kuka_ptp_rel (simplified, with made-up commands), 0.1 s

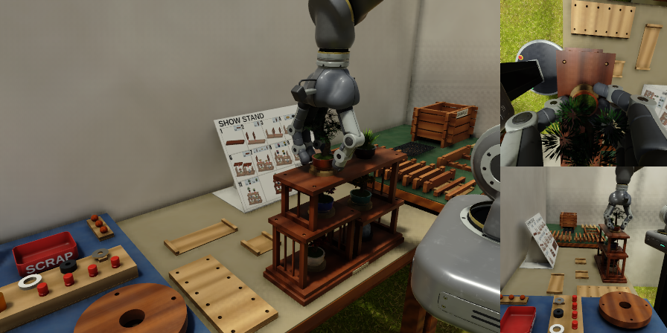R joints 24 -12 19 132 -13 66 -13, 392 -16 280, 4 0 -100, 97 -22 4, 48, tips 0 -36 175, 30 25 176, 0 35 179, -30 20 175. Torso joints 715. Base. Camera 61 625 524, 60 -72 -35, -78 -63 -3

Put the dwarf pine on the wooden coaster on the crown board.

GRIP(72.6)
SET_thumb({thumb_x 0.0, thumb_y -10.7, thumb_z 0.0})
SET_index({index_x 0.0, index_y 13.3, index_z 1.0})
SET_middle({middle_x 0.0, middle_y 8.7, middle_z 0.0})
SET_ring({ring_x 0.0, ring_y 11.3, ring_z 2.2})
